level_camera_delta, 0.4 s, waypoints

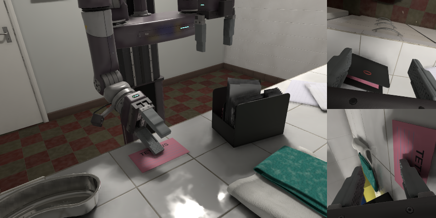R -29 316 470, 60 43 -68, -28 91 32, 59. L 137 159 713, 0 100 0, 84 0 55, 94. Camera 1332, -3 45 89, 100 6 0

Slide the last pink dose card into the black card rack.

R460500550502523501501 L500500499500500500500
